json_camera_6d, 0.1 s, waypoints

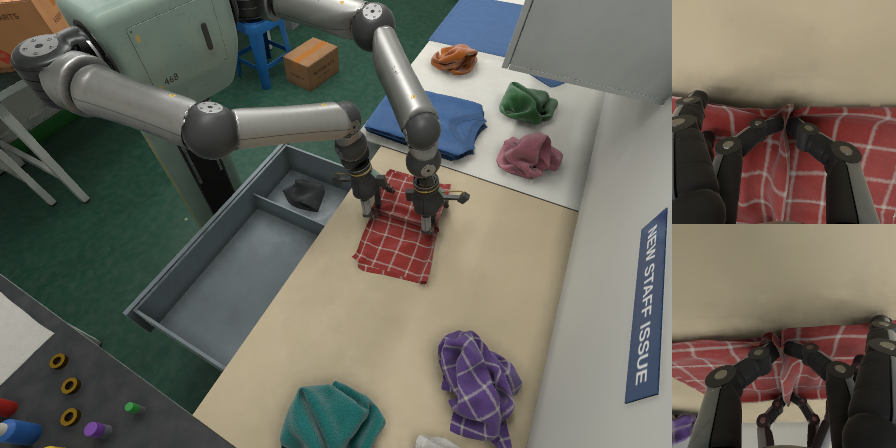R 113 -36 1001, 33 64 69, 35 -77 54, 0, tips 0 -11 143, 23 89 140, 0 7 144, -23 84 143. L 256 5 963, 27 62 73, -36 77 -52, 0, tips 0 10 143, 23 -81 144, 0 -6 144, -23 -83 143. Base. Camera 1592, -4 -59 -81
{"right": {"position": [0.113, -0.036, 1.001], "rotation": [-0.874, -0.065, 0.482, 0.354, -0.766, 0.538], "gripper": 0.000, "thumb": [0.000, -0.011, 0.143], "index": [0.023, 0.089, 0.140], "middle": [0.000, 0.007, 0.144], "ring": [-0.023, 0.084, 0.143]}, "left": {"position": [0.256, 0.005, 0.963], "rotation": [0.892, 0.124, -0.435, -0.362, 0.773, -0.522], "gripper": 0.000, "thumb": [0.000, 0.010, 0.143], "index": [0.023, -0.081, 0.144], "middle": [0.000, -0.006, 0.144], "ring": [-0.023, -0.083, 0.143]}, "base": [0.000, 0.000, 0.000]}

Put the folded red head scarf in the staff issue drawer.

{"right": {"position": [0.113, -0.035, 1.003], "rotation": [-0.875, -0.066, 0.480, 0.353, -0.766, 0.538], "gripper": 0.000, "thumb": [0.000, 0.008, 0.133], "index": [0.023, 0.088, 0.141], "middle": [0.000, -0.020, 0.127], "ring": [-0.023, 0.088, 0.140]}, "left": {"position": [0.257, 0.005, 0.966], "rotation": [0.890, 0.124, -0.439, -0.363, 0.775, -0.518], "gripper": 0.000, "thumb": [0.000, -0.009, 0.133], "index": [0.023, -0.079, 0.144], "middle": [0.000, 0.021, 0.127], "ring": [-0.023, -0.078, 0.145]}, "base": [0.000, 0.000, -0.001]}
